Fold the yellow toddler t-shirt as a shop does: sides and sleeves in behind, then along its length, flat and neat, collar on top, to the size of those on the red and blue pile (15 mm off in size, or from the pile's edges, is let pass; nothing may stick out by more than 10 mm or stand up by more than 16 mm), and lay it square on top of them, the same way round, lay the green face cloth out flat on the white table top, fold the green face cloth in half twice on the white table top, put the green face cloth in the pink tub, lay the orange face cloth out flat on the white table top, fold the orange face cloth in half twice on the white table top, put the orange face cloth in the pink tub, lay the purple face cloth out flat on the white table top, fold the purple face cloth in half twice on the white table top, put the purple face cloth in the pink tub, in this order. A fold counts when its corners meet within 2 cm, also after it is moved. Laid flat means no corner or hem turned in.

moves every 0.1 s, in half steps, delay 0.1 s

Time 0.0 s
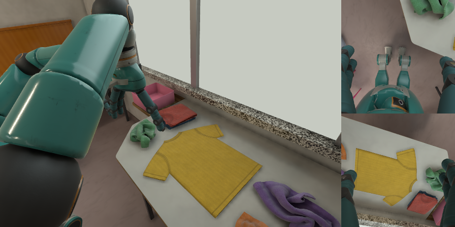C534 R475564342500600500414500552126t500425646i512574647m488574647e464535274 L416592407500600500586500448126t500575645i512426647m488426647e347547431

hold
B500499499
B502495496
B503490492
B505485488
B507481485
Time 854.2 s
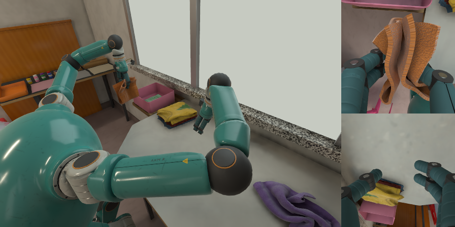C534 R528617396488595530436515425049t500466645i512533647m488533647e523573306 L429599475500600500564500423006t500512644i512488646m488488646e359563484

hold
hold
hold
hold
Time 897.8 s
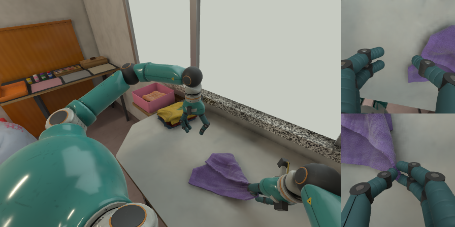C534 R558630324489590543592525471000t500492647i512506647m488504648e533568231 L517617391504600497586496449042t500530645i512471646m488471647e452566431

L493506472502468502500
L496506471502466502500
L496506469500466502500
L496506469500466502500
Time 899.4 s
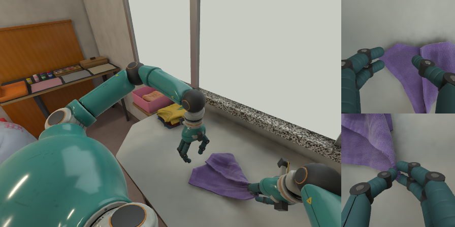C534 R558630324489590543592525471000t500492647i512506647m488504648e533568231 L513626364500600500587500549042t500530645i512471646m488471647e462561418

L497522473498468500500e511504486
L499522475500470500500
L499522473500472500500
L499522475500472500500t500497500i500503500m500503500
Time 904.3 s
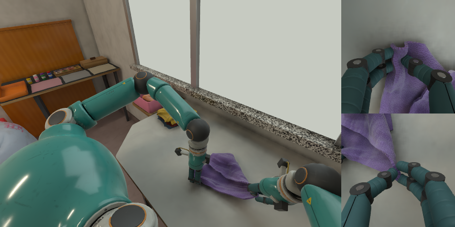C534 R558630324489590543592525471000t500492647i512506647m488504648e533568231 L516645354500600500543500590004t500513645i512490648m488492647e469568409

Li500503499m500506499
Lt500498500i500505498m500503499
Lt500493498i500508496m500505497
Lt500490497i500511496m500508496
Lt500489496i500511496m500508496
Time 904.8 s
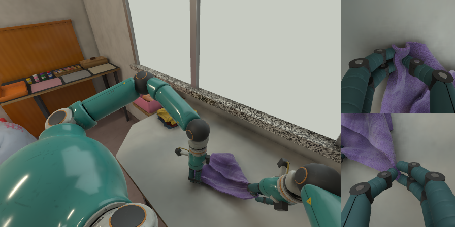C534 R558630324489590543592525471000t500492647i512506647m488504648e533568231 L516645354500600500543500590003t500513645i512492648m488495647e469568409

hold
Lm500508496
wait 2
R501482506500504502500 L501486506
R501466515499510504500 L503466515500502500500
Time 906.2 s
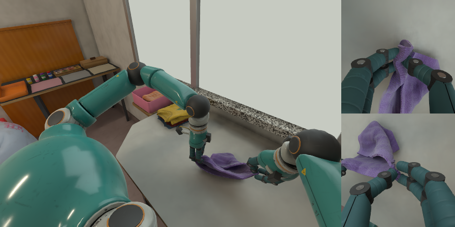C534 R558614333496590544580530448000t500492647i512505647m488504648e537569236 L518627364504600503549495587000t500512645i512495647m488496647e464560413

R503470527499526504500 L510462531503506496500
R502468529499526504500e517494528 L508462532503506496500
R502470531499526506500 L510462533505506497500
R502470531499526506500 L509462535505506497500
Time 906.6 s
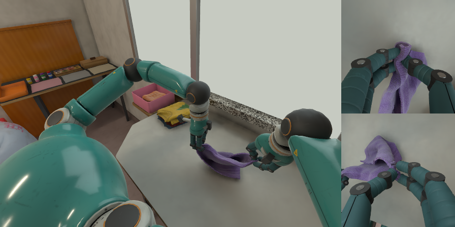C534 R559606340501590544567532433000t500493647i512505647m488504648e541569241 L520618371506600506553492585000t500512645i512495647m488496647e461556415

R502472531499526506500 L509464535505506497500
R504470531499528504500 L509462536505506497500
R504472531499528506500 L509464536505506497500
R504474533499528506500 L509466536505506497500
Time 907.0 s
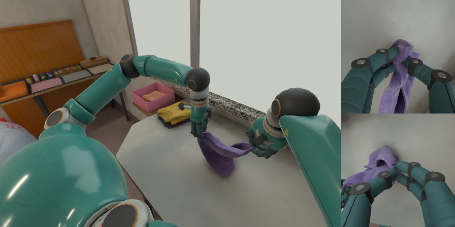C534 R560600346507590542551533420000t500493647i512505647m488504648e545568249 L522610379508599509556488582000t500512645i512495647m488496647e458553417

R504474533499530506500 L509466536505508497500e485484505
R504474533499530506500 L511466537503508496500e485484505
R504476531499528506500 L509468536505506497500
R504478533499528506500 L509470538505506497500
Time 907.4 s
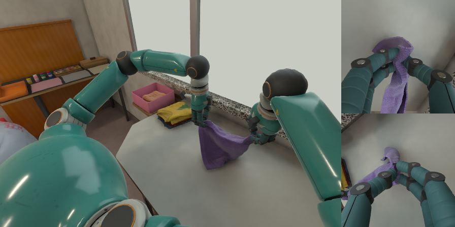C534 R561594354512591539530535411000t500493647i512505647m488504648e548567259 L525603387511599511560485578000t500512645i512496647m488496647e455550419

R504478533499530504500 L509470538505508497500
R506478532499528504500 L509470538505508497500
R506480530499528506500e504484544 L507472536505506497500
R504482531499528506500e501480545 L507474536503506496500
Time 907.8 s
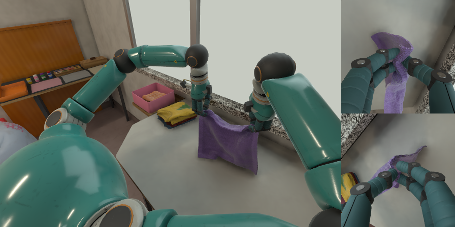C534 R562589361516592536509535407000t500493647i512505647m488503648e550565269 L526596396514598514564480574000t500512645i512496647m488496647e452548420

R504482531499528506500 L509476536503508496500
R504484529499526504500 L509478536505508497500
R507486528499526504500 L507478536505506497500
R505486527499526506500 L506478534505506497500
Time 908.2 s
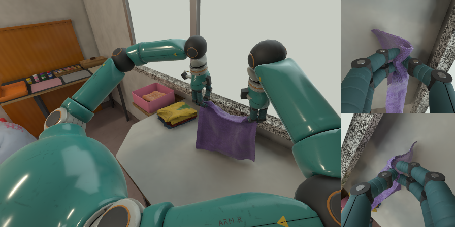C534 R563586367520593531488534407000t500493647i512505647m488503648e550561279 L528591404517597516568477570000t500512645i512496647m488496647e450547421

R505486527499524506500 L506480534503506496500
R505488525499524504500 L506482532503506496500
R505490525499524504500 L506484532505504497500
R504492523499522504500 L506486530505504497500
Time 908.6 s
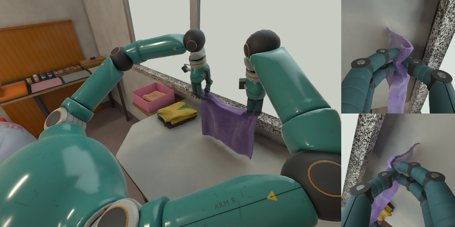C534 R564583373522594526469532411000t500493647i512505647m488503648e550559288 L529587411520596517570474566000t500512645i512496647m488496647e449547423

R504492523499520504500 L507488528502506498500
R504492521500520502500 L505488525502506498500
R504496519498518502500 L506490524503504496500
R503498517499516504500 L504492523503504496500
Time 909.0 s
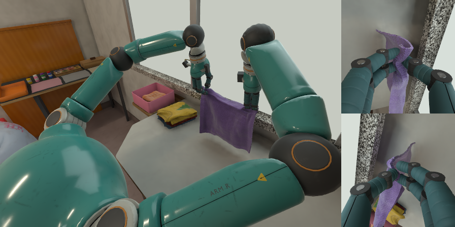C534 R565581378523595522455531416000t500493647i512505647m488503648e548557295 L530584417522596519572471563000t500512645i512496647m488496647e448547423

R503498517499514504500 L504496521502504498500
R503500515500512502500 L505496517
R502500509500508500500 L502498511502502500500
hold
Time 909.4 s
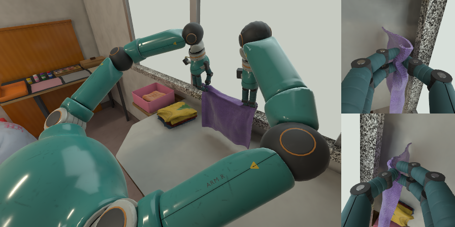C534 R566581381523595519446529421000t500493647i512505647m488503648e547556301 L531583422524595519573470561000t500512645i512496647m488496646e447547424

hold
hold
hold
hold
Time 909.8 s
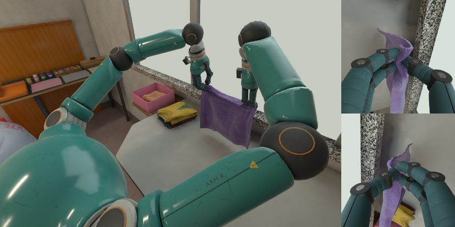C534 R566581381524595519446529421000t500493647i512505647m488503648e546556301 L531583422524595520573469561000t500512645i512496647m488496646e447547424

hold
hold
hold
hold
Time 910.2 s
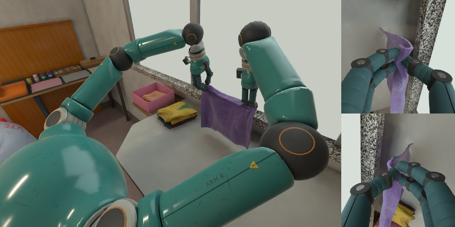C534 R566581381524595519446529421000t500493647i512505647m488503648e546556301 L531583422524595520573469561000t500512645i512496647m488496646e447547424

hold
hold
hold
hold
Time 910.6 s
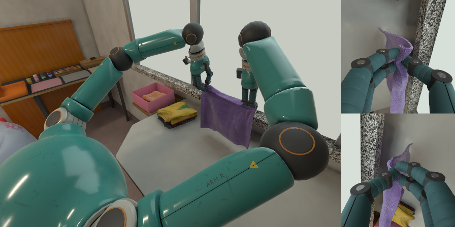C534 R566581381524595519446529421000t500493647i512505647m488503648e546556301 L531583422524595520573469561000t500512645i512496647m488496646e447547424

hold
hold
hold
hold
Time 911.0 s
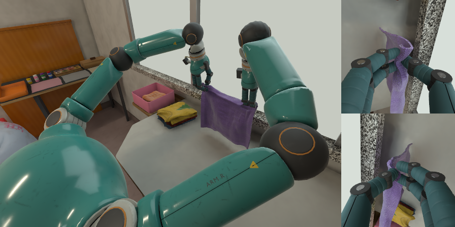C534 R566581381524595519446529421000t500493647i512505647m488503648e546556301 L531583422524595520573469561000t500512645i512496647m488496646e447547424

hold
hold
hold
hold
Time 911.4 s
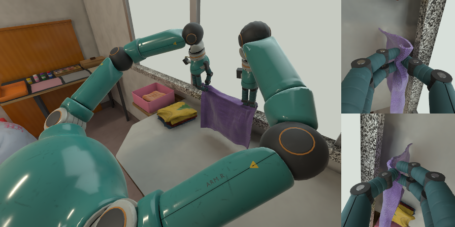C534 R566581381524595519446529421000t500493647i512505647m488503648e546556301 L531583422524595520573469561000t500512645i512496647m488496646e447547424

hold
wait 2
R507504505 L507504505
R513506509 L513506509
R514510511 L514512511
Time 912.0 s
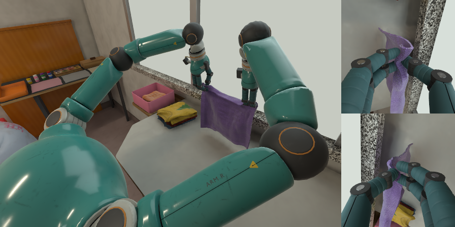C534 R566581381524595519446530421000t500493647i512505647m488503648e546556302 L532583422524595520573469561000t500512645i512496647m488496646e448547424

R513512509 L514514511
R511516508 L511516508
R507520505 L507518505500500498500
R502524500 L500524500
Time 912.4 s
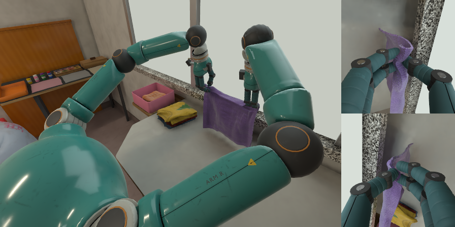C534 R569584383524595519446529421000t500493647i512505647m488503648e547557303 L534586424523595520573469561000t500512645i512496647m488496646e450549424

R495526495502500498500 L495528497501500496500
R488526489503502496500 L488526489503500496500
R481524484503502496500 L481522484503500496500
R474518478 L474518478
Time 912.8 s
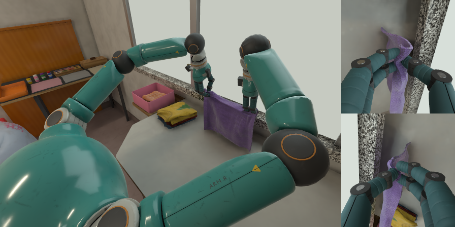C534 R568589383525595520446531422000t500493647i512505647m488503648e548560300 L534592424526594521573467560000t500512645i512496647m488496646e448551427

R470512476502502500500 L470514478
R469510473e502494468 L468510475
R469510473e502496470 L468510475
R470512476500502502500 L472512476500500502500
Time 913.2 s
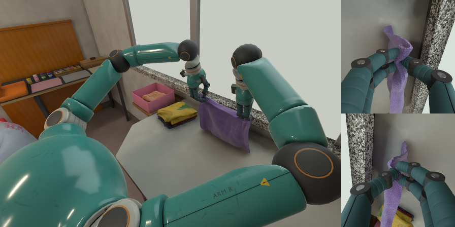C534 R562593378526594521445533423000t500493647i512505647m488503648e550561293 L527595419527594521572466560000t500512645i512496647m488496646e443551431

R473516480497502504500 L475516481
R479518482 L477518483497500504500e489496506
R481518484498502502500 L479520484
R481520484499502504500 L483520484
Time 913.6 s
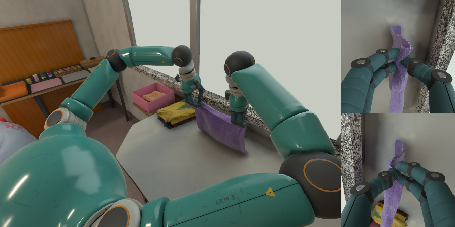C534 R556596373525595520444531423000t500493647i512505647m488503648e551561289 L522598414526594521573467560000t500512645i512496647m488496646e440550432

R482520486 L484520487498500502500
R486518489498500502500 L488518489497500504500
R489514492498502502500 L489514492
R495510495 L493510495
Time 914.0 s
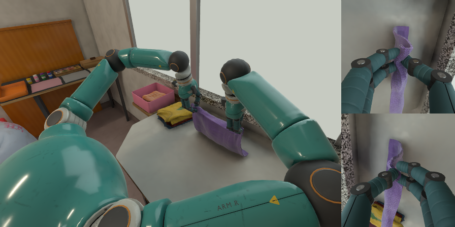C534 R552600370524595519443530423000t500493647i512505647m488503648e551563286 L518602411524595520573469561000t500512645i512496647m488496646e438551434

hold
R500500500
hold
hold
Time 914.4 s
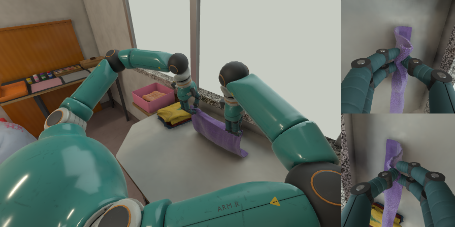C534 R552601369523595519442529424000t500493647i512505647m488503648e551563286 L517604410524595519573469561000t500512645i512496647m488496646e438551434

hold
hold
hold
hold
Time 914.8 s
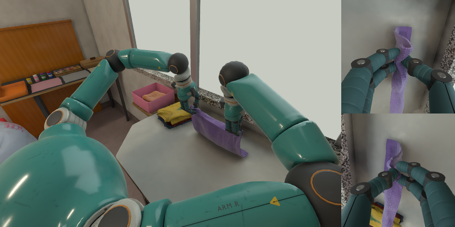C534 R552601369523595519442529424000t500493647i512505647m488503648e551563286 L517604410524595519573469561000t500512645i512496647m488496646e438551434

hold
hold
R495506497 L495506497
R487514491500500502500 L489514492
R486518487 L486518489498500502500
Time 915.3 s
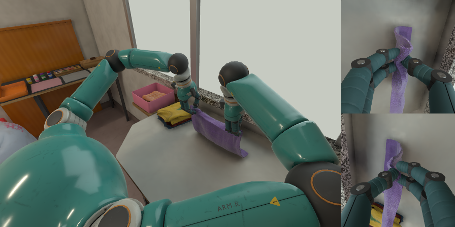C534 R551602369523595519443529424000t500493647i512505647m488503648e551563286 L517604410524595519573469561000t500512645i512496647m488496646e438552434

R484520487498502502500 L486520489497500504500
R483522484497502504500 L484522487
R481526484497502504500 L482524486499500504500
R481528484 L481526484497500504500
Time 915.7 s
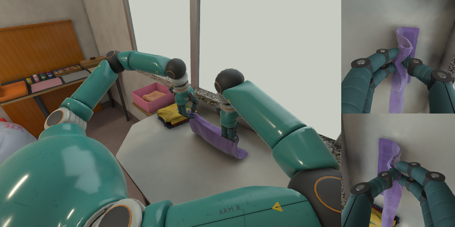C534 R548606366522596518441527424000t500493647i512505647m488503648e552565283 L514609407522596518574471561000t500512645i512496647m488496646e438553435

R479528484497502504500 L479530484
R477530481 L477530483497500504500
R477532481497502504500 L477530483
R478532479497502505500 L477532481497500504500
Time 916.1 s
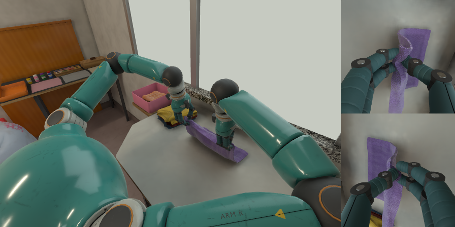C534 R543613362520597516440525424000t500493647i512505647m488503648e552567281 L509615403520597517574474562000t500512645i512496647m488496647e437555437

R476534479497502505500 L477534481495500503500
R475536481497502505500e500504488 L477534481495500505500e500504502
R475536481497502505500 L477536483497500505500
R475534481497502505500 L477534481497502505500
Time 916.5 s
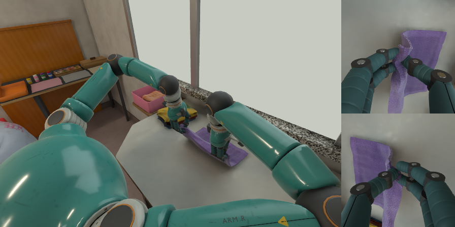C534 R538620357517598514438521424000t500493647i512506647m488503648e553568279 L504622399518597514575478563000t500512645i512495647m488496647e437557438

R476536479495502505500 L477536481495500505500
R476536479495502505500 L477536481495500505500
R475536481497502505500 L477536481497500505500
R477534481497502505500 L477532481497500505500
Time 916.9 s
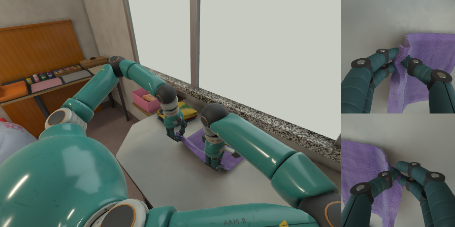C534 R532628353513599510436517425000t500493647i512506647m488503648e553571277 L499630395514598511576482563000t500512645i512495647m488496647e438559438

R477532481497502505500 L477530481495500505500
R477530481495502505500 L479528484495500505500
R477528481495502505500 L479528484495500505500
R477526483495502507500 L479526484495500507500
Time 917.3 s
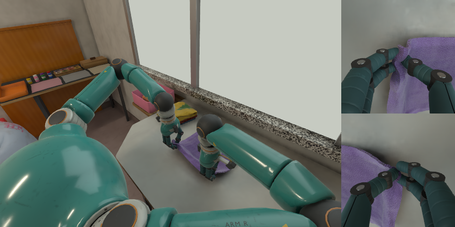C534 R527635349510599508435512425000t500493647i512506647m488503648e554573276 L494637391510599508576487563000t500512645i512495647m488496647e439563439

R479524484495502507500 L481522484495502507500
R481520484495502507500 L482520486495500505500
R483518484495502505500 L482518486495500505500
R484518487497500505500 L484516487497500505500
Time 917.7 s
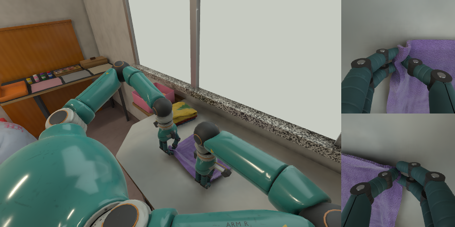C534 R522640345505600504433506426000t500493647i512506647m488503648e554576276 L490642387506600504577493564000t500512645i512495647m488496647e440566440

R486514489497500504500 L486514489497500505500
R493508495 L491508494
hold
R500500500500500502500
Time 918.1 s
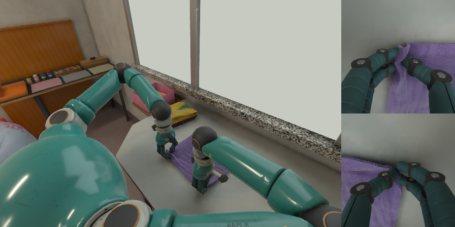C534 R520643342503600502433503426000t500493647i512506647m488503648e554577276 L487645385503600502577497564000t500512645i512495647m488496647e441567440

hold
hold
R498504498 L498502498
R497506495t500509495i500493496m500494496 L496504497t500493497i500504497m500504497
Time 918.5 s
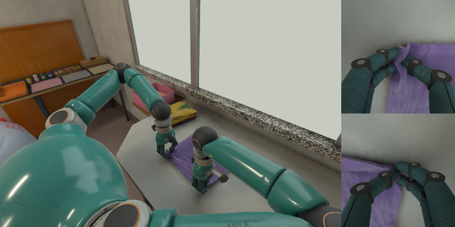C534 R519643342502600501433502426000t500493647i512506647m488503647e554577276 L487645385503600502577497564000t500512645i512495647m488496647e441567440

R497504495t500499498i500502499m500504499 L495504497t500500499i500496499m500496499
R496500497t500499499i500501499 L495502497t500501501i500493500m500493500
R496500497t500490499i500510499m500512499 L495500495t500508501i500488500m500487500
R497500495t500495500i500505500m500507500 L495500495t500505501i500491500m500491500
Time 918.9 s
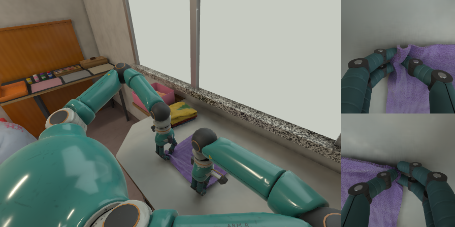C534 R519644341502600502433502426000t500491646i512507647m488506647e554577275 L486645384503600502577497564003t500512645i512492646m488492646e441567440

R497500495t500489500i500512500m500513500e498492498 L495502497t500511500i500490500m500490500e501492496
R495500495t500496500i500504500m500505500 L496502497t500508500i500496500m500496500e500494498
Rt500493500i500508500m500507500 L496500497t500512500i500494500m500494500
R496500497t500497500i500504500m500503500 L496500497t500510500
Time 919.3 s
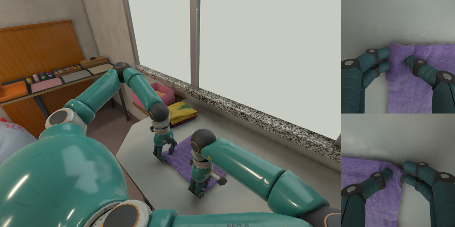C534 R518644340502600501433502426018t500482646i512517646m488517646e554576275 L485645383503600502577497564022t500521645i512481647m488481646e441566439

R496500497t500494500i500506500m500506500 L496500497t500510500i500494500m500494500
R497500495t500496500m500504500 L497500495t500509500i500494500m500494500
R497500495t500494500i500505500m500506500 L495500495t500507500i500495500m500495500
R496500497t500496500m500504500 L495500497t500507500i500494500m500494500
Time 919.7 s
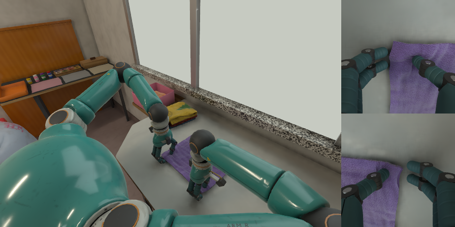C534 R517644340502600501433502426028t500477646i512522646m488522646e554576275 L484645383503600502577497564039t500532645i512475647m488475646e441566439

R495500497t500495500i500505500m500505500 L496500497
R495500497i500504500 L496500497t500506500i500494500m500494500
R497500495t500496500i500505500m500505500 L495500495t500504500i500496500
R497500495t500497500i500504500 L495500495t500501500i500494500m500495500
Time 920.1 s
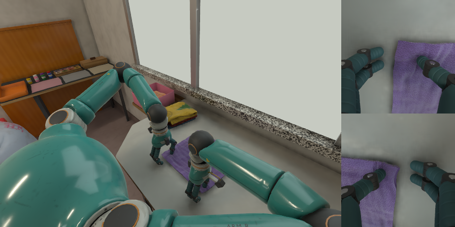C534 R516644339502600502433502426039t500471646i512527647m488527647e554576274 L483645382503600502577497564052t500538645i512470647m488469646e441566439

R497500495t500495500i500505500m500505500 L496500497t500498500i500496500m500496500
R496498497 L496500497
R498496498 L496498497t500497500
R500492500500502500500 L500494500
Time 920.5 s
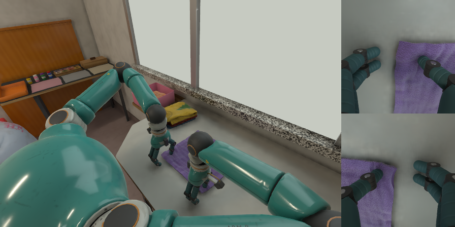C534 R516644338502600502433502426048t500467646i512532647m488532647e554576274 L482645381503600502577497564057t500539645i512465647m488465646e441566439

R500490500498504502500 L502490502498500502500
R502488502 L502488502
R504488503498502502500 L502488500500500502500
R504486503497502504500 L502486500499500504500i500501500m500501500
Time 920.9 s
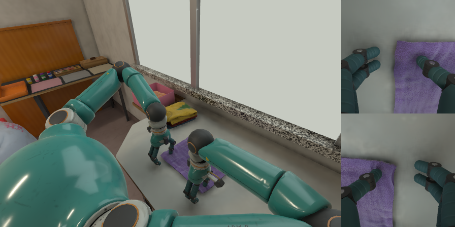C534 R516642338501600501431501427050t500466646i512533647m488533647e554575274 L482643381502600501577498564056t500537645i512464647m488464646e440565439

R502486502500504502500 L502486500
R502486502500506502500t500501500i500499500m500499500 L504486503498500502500m500500501
R503486505500506500500 L504486503t500496500i500503500m500503500
R505486507500506500500 L505486503t500497500i500502500
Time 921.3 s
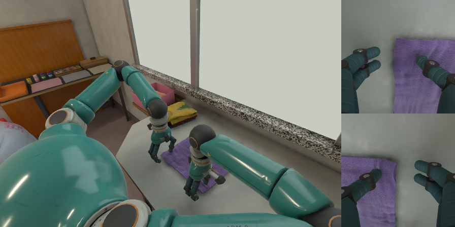C534 R516639339499600500429499429050t500466646i512533647m488533647e554574274 L483640381500600500577500564055t500537645i512465647m488465647e440564439

R505488507500504500500t500504499i500497499m500497499 L508488502i500502500
R503488507500504500500t500501500i500499500m500499500 L508488502t500498500i500502500m500502500
R502488509500506500500t500504499i500497500m500497500 L508488502t500497500i500502500m500502500
R502490511500506500500t500500501i500500501m500500501 L508488502i500502500m500502500
